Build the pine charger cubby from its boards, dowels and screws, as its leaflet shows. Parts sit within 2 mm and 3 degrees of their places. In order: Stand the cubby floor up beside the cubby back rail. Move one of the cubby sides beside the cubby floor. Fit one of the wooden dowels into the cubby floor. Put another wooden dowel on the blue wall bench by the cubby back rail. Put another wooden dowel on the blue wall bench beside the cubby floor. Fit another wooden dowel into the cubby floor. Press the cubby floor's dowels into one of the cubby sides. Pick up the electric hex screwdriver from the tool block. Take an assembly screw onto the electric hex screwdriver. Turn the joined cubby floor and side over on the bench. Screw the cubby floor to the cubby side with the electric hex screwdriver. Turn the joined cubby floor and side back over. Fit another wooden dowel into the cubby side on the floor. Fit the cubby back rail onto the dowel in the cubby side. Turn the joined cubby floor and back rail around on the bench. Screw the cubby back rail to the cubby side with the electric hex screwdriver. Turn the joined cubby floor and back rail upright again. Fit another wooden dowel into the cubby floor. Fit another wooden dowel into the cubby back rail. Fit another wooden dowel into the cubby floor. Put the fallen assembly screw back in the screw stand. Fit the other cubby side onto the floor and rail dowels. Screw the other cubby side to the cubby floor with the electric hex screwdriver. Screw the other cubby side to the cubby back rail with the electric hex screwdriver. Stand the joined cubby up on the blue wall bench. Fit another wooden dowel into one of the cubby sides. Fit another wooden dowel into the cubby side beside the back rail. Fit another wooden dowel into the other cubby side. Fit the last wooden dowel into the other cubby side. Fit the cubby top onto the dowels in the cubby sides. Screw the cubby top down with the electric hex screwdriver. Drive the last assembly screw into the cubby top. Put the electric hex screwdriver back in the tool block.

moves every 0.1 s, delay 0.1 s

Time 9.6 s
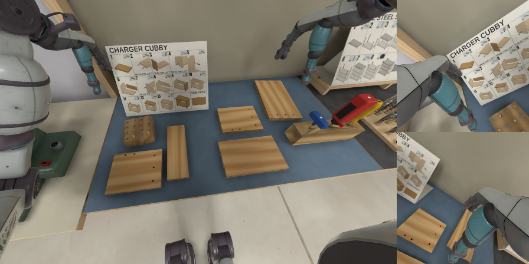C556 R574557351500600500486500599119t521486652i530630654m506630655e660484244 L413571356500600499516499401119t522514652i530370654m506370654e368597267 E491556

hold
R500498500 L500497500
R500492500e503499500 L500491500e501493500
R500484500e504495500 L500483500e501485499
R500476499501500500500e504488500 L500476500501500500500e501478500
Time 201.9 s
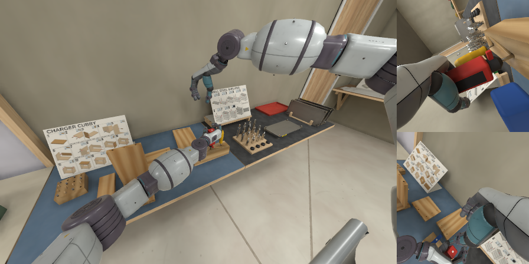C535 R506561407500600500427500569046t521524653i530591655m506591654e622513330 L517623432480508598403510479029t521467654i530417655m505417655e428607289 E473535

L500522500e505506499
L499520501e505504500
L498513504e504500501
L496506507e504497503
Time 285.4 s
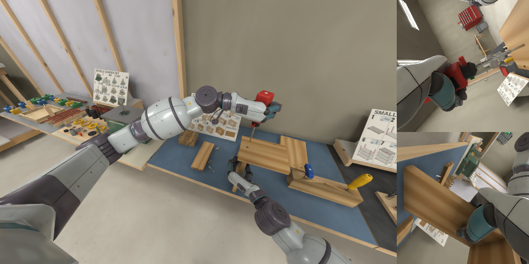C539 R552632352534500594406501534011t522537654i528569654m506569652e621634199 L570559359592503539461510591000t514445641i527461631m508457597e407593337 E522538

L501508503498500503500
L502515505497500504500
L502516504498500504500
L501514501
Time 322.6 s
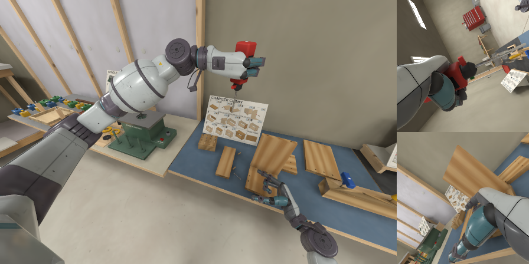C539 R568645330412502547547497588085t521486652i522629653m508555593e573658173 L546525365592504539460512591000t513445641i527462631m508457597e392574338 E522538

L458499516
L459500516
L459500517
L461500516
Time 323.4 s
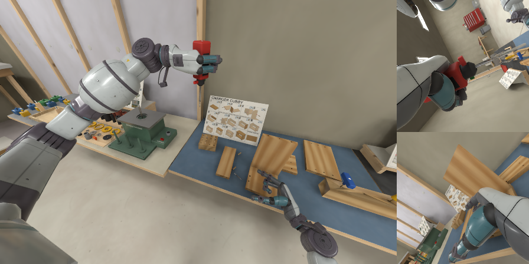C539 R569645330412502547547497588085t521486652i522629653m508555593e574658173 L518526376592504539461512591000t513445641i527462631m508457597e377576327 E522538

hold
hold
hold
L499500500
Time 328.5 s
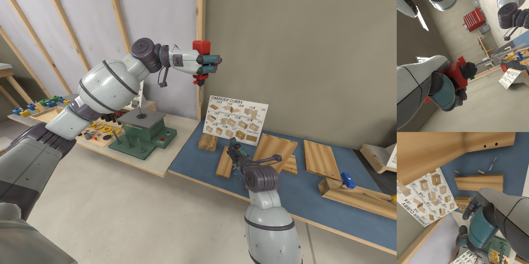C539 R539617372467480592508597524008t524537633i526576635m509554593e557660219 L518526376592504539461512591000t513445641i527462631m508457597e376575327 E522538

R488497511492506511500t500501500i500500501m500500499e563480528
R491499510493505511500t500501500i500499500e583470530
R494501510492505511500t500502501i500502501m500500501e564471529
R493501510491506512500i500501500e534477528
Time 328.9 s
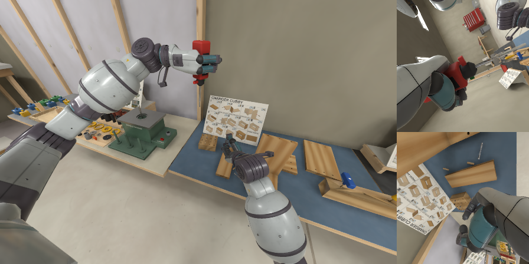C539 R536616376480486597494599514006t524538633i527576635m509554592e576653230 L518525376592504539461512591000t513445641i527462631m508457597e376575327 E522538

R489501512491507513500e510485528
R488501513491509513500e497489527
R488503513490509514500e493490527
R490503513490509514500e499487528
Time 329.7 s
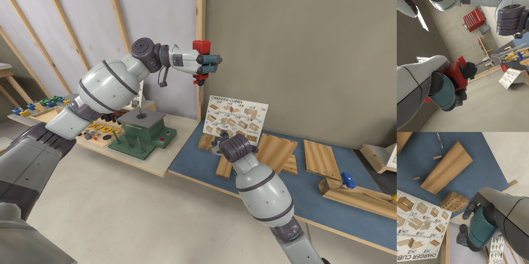C539 R530619387509508599458591496005t524540634i527576635m509554593e584641252 L518525376592504539461512591000t513445641i527462631m508457597e376576327 E522538

R491507512490510513500e508479526
R492507512490510513500e508478526
R492507512490511513500e507477525
R492508512490511513500e507476524
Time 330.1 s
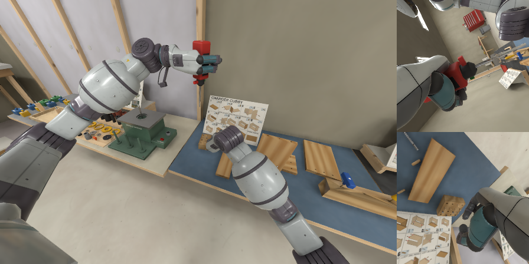C539 R527623391522524595441580493005t524540634i527576635m509554593e587632262 L518526376592504539461512591000t513445641i527462631m508457597e376575327 E522538

R492507513490510514500e507476523
R493508513490510514500e507476522
R493508512491511513500e507475521
R493508512491511513500e506474520
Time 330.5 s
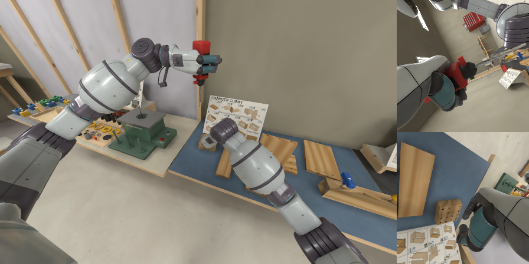C539 R525627396531540586426567495005t524540634i527576635m509554593e589623272 L518526376592504539461512591000t513445641i527462631m508457597e376575327 E522538

R493508512490510513500e506474520
R494508513490510514500e505474519
R494509513490510514500e505474518
R494508513491511514500e503476516
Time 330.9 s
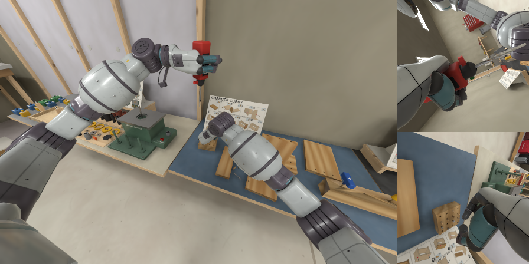C539 R522632401535557574414552501005t524540634i527577635m509554593e591612280 L518526376592504539461512591000t513445641i527462631m508457597e376576327 E522538

R495508513491511513500e495486513
R495508513490511514500
R494507513490510514500
R494508513491510513500
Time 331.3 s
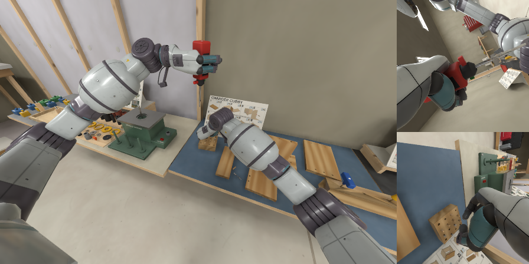C539 R520635406534572560407535510005t524540634i527576635m509554593e589606286 L518526376592504539461512591000t513445641i527462631m508457597e376575327 E522538

R495508513492511513500
R496508513491512513500
R495508513491511513500
R495509514491511513500
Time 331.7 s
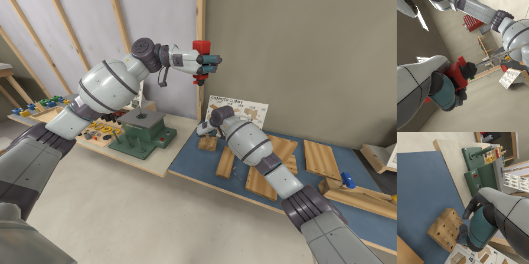C539 R517639411528585544405520522005t524540634i527576635m509554593e581607289 L518525376592504539461512591000t513445641i527462631m508457597e376575327 E522538

R495509513492511513500
R496510513492512513500
R496512513492512513500e487496507
R496517510493509510500e494493506
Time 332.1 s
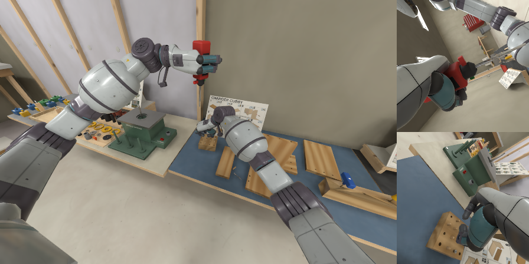C539 R515644415517594529407505537005t524540634i527576635m509554593e573607292 L518526376592504539461512591000t513445641i527462631m508457597e376575327 E522538

R498523507496505506500e498496503
R500520503499502503500
R500509501500501501500
R500500500
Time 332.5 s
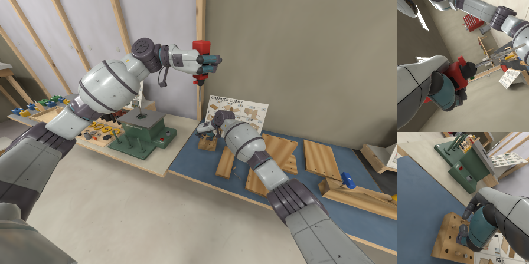C539 R514652417511597523410500543005t524540634i527576635m509554593e571605293 L518526376592504539461512591000t513445641i527462631m508457597e376575327 E522538

hold
hold
R500504499
R500510498
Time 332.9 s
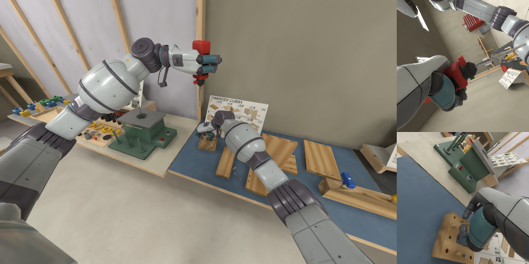C539 R514652418512597523410500543005t524540634i527576635m509554593e571605293 L518525376592504539461512591000t513445641i527462631m508457597e376575327 E522538

R501514498500500501500
R501513498
R500512498
R499511499
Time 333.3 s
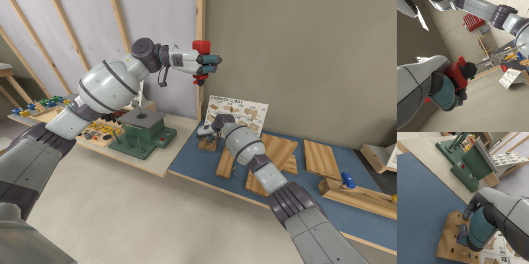C539 R514657417511597523410500543005t524540634i527576635m509554593e571607292 L518525376592504539461512591000t513445641i527462631m508457597e376575327 E522538

R500507500
R500502500501500500500
hold
hold
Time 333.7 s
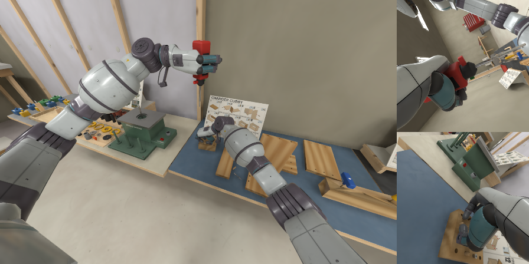C539 R514660417511597524410499543005t524540634i527576635m509554593e570608291 L518525376592504539461512591000t513445641i527462631m508457597e376575327 E522538

R500491500
R500484499
R499481497
R499486494499500499500
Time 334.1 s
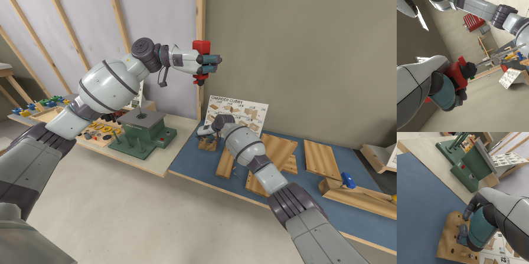C539 R514655416511596524410499543005t524540634i527576635m509554593e571608291 L518525376592504539461512591000t513445641i527462631m508457597e376575327 E522538

R499491496
hold
hold
hold
R500505501
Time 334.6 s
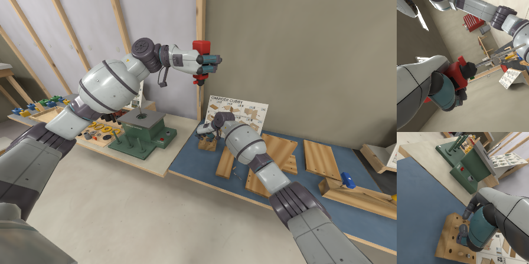C539 R514652415512597523410501543005t524540634i527576635m509554593e572607292 L518526376592504539461512591000t513445641i527462631m508457597e376575327 E522538

R501511503500500501500 L500499499
R501514503
R501513503
R500511502
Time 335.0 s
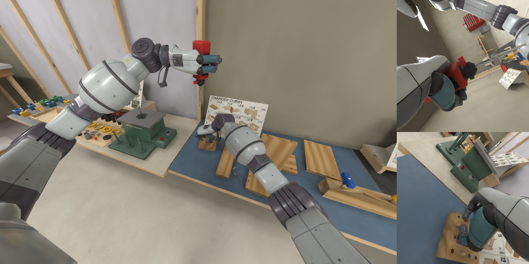C539 R514656416511597523410500543005t524540634i527576635m509554593e571607292 L518525376592504539461512591000t513445641i527462631m508457597e376575327 E522538

R500509501
R500505500
hold
hold
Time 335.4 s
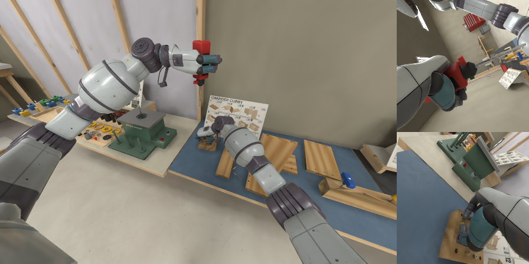C539 R514660417511597523410500543005t524540634i527576635m509554593e570608292 L518525376592504539461512591000t513445641i527462631m508457597e376575327 E522538

hold
Rt500502500i500498500
Rt500505500i500495500
hold
Rt500504500i501495500
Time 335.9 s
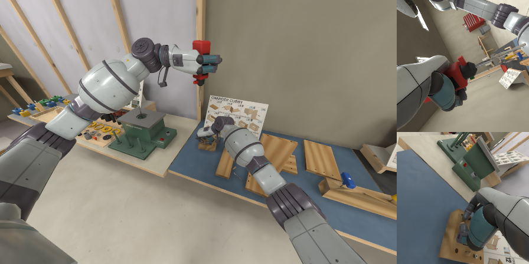C539 R514660417511597523410500543001t524543634i527574636m509554593e570608291 L518525376592504539461512591000t513445641i527462631m508457597e376575327 E522538

Rt500503500i501495500
Rt500503500i501495500
Rt500504500i500495500
Rt500499500i500499500
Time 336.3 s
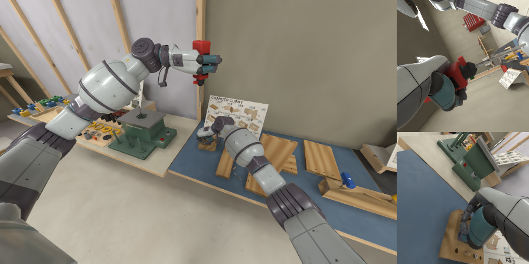C539 R514660417511597523410500543000t524546634i528568636m509554593e570608291 L518525376592504539461512591000t513445641i527462631m508457597e376575327 E522538

R500500500t500502498i500497498m500500499
Rt501506496i501494496m500500496
Rt501508495i501492495
Rm500500496
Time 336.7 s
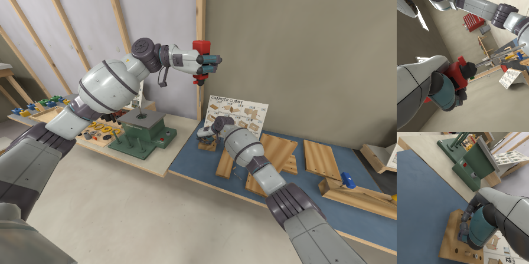C539 R514660417511597523410500543000t524546633i527568636m509554590e570608291 L518525376592504539461512591000t513445641i527462631m508457597e376575327 E522538

Rt501509496m500500496
Rt501508496i502493496m500500496
R500499500t500505498i501495498m500500496
R500494500t500504498i501496498m500500496
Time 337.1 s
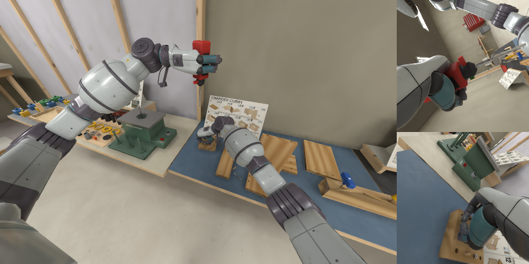C539 R514660417511597523410500543000t524546633i528568636m509555585e570608292 L518525376592504539461512591000t513445641i527462631m508457597e376575327 E522538

R500488500m500500496
R500480499m500500496
R503476496m500501497
R517481483500503500500
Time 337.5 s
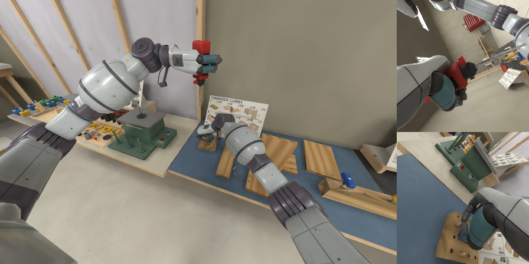C539 R514654417511597523410500543000t524546633i528568636m509555581e571607292 L518525376592504539461512591000t513445641i527462631m508457597e376575327 E522538

R532490470500506500500t501505498
R541498460500508501500i501495497
R543498459500509501500t501506497i501494496
R543501458500509500500t501507497i501493496m500500499
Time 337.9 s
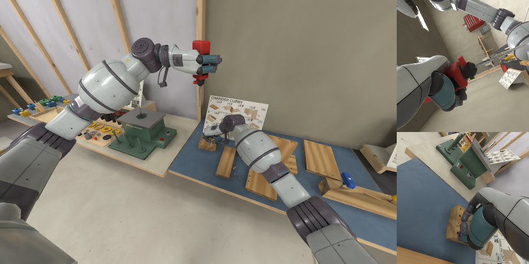C539 R526650404513596523414499551000t524546633i528568636m509556579e585612283 L518525376592504539461512591000t513445641i527462631m508457597e376575327 E522538

R542501459499508500500t501508496i501492495
R542502458499508500500t501509496
R542501458500509501500
R543502458500509501500e535509455
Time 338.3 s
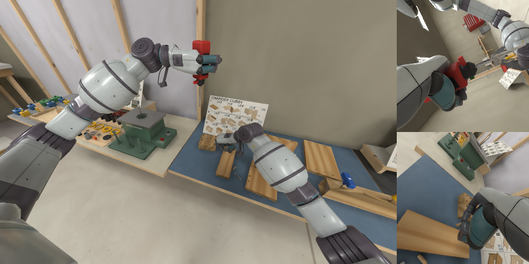C539 R544650387516596522421499561000t524546634i527568636m509556579e601620266 L518525376592504539461512591000t513445641i527462631m508457597e376575327 E522538

R543502459499509500500i502491495e534506456
R543502459499508500500e532504456
R542504458499508500500e529504453
R542505459500509500500e528502452
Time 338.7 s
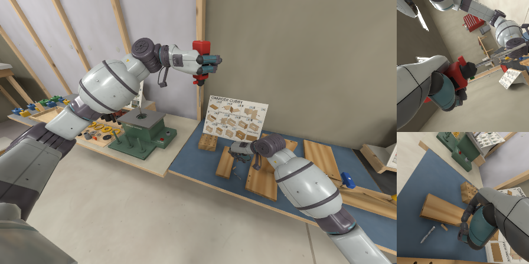C539 R560650370518596520429498570000t524546634i528568636m509556579e615624247 L518526376592504539461512591000t513445641i527462631m508457597e376575327 E522538

R539508462500508500500e524501454
R527517473499505500500e514504466
R514522488499503500500e504504480
R504518497
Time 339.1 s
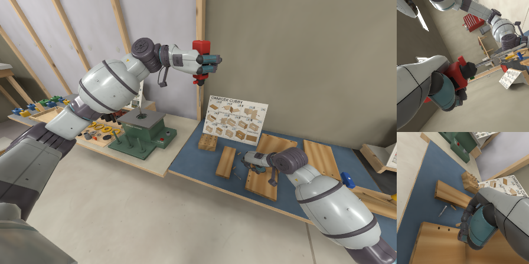C539 R574654357519596519435498576000t524546634i528568636m509556579e624625229 L518525376592504539461511591000t513445641i527462631m508457597e376576328 E522538

hold
hold
hold
R500505496502500498500
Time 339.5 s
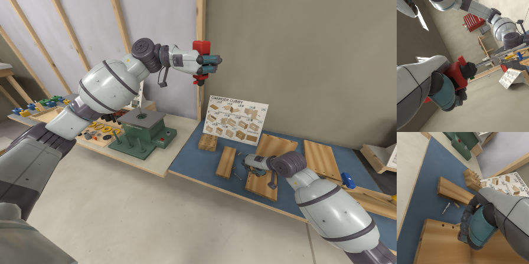C539 R574658356520596518436499577000t524546634i528568636m509556579e624626227 L518526376592504539461512591000t513445641i527462631m508457597e376575327 E522538

R499509494504500497500
R499511496504500497500
R500507501
R500504503
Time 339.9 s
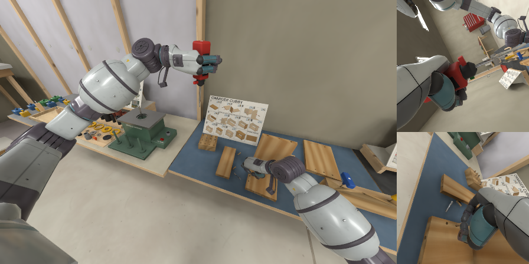C539 R574661355523595522436497577000t524546634i528568636m509556579e623627224 L518526376592504539461512591000t513445641i527462631m508457597e376576327 E522538

R500502501
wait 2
R500500500
R501501501
R501502502
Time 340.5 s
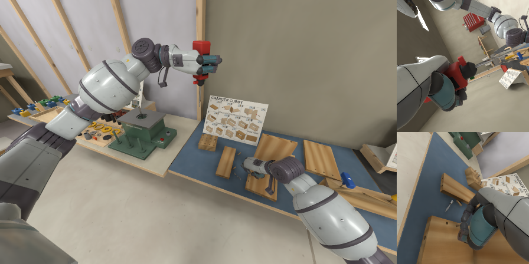C539 R574662356523595523436497577000t524546634i528568636m509556579e623628224 L518526376592504539461512591000t513445641i527462631m508457597e376576327 E522538

R501502502
R500501502
R500501502
R500501502
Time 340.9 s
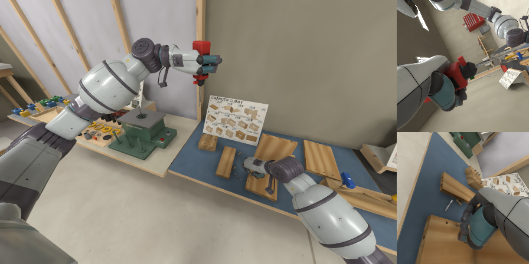C539 R575662357523595522436498577000t524546634i528568636m509556579e622628224 L518526376592504539461512591000t513445641i527462631m508457597e376575327 E522538

R500502501
R500502501
R500503500
R500503500t502508496i501492495
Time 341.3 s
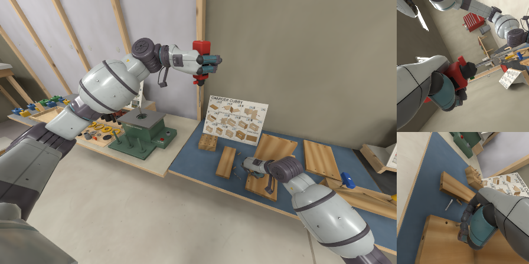C539 R575663357523595522436498577000t524546634i528567636m509556579e622628225 L518526376592504539461512591000t513445641i527462631m508457597e376576327 E522538

R500504499
hold
hold
hold
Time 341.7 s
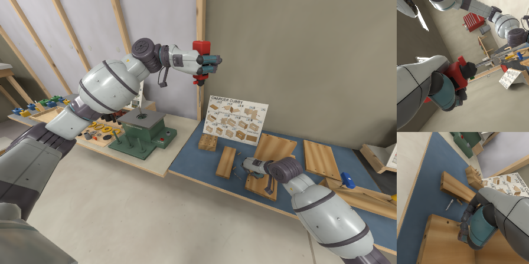C539 R575664357523595523436497577000t524546633i527568636m509556579e622628224 L518526376592504539461512591000t513445641i527462631m508457597e376576327 E522538

Rt501504498i501495497
Rt500500501i500499500
Rt500499500i500501500
hold
Rt500498500i500502500
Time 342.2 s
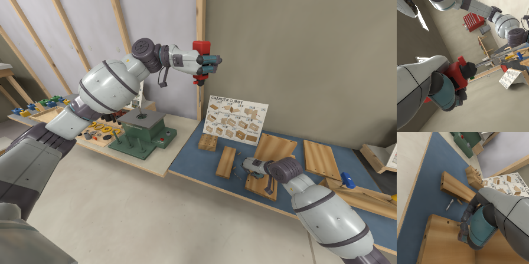C539 R575664357523595523436497577000t524546634i527568636m509556579e622628224 L518526376592504539461512591000t513445641i527462631m508457597e376576327 E522538

Rt500498500i500502500
Rt500494500i499506500m500500501
Ri499506500m500499506
Rt500497500m500498509
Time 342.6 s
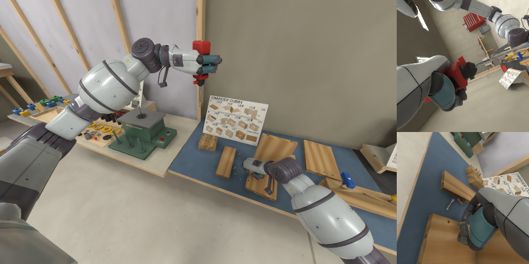C539 R575664357523595522436498577002t523542634i527572636m509555579e622629224 L518526376592504539461512591000t513445641i527462631m508457597e376576327 E522538

R500500500t501501500i500501500m500498509
R500499501497500502500m500500508
R501498501492500506500
R502497502489500509500m500501504
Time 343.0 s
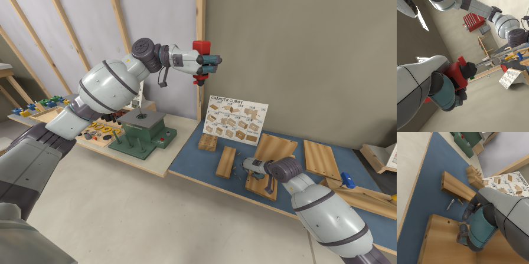C539 R575664357521596520436498577003t524541634i527575636m509554590e622628225 L518526376592504539461512591000t513445641i527462631m508457597e376576327 E522538

R502497502488500510500e503491518
R502497502487500510500
R502497502487500509500
R501497502490500508500
